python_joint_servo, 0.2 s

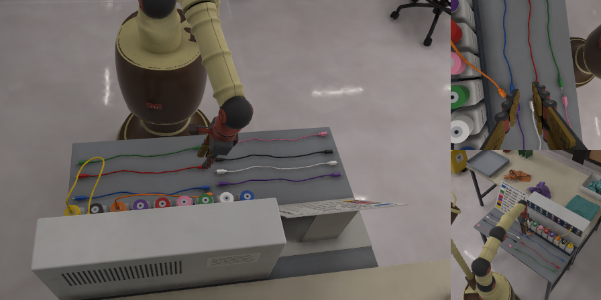R joints -29 5 68 42 -9 77 -68, 561 248 863, -11 -24 -97, -98 -16 15, 24. Torso joints 88. Base. Camera 1243 291 1904, -57 1 -82, -10 99 8
arm.servo_j([-0.509, 0.083, 1.183, 0.736, -0.161, 1.351, -1.185])
arm.gripper.move(0.024)
torso.move(0.088)
base.move(0.000, 0.000, 0.000)

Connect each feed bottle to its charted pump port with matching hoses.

arm.servo_j([-0.623, 0.044, 1.237, 0.771, -0.373, 1.222, -1.228])
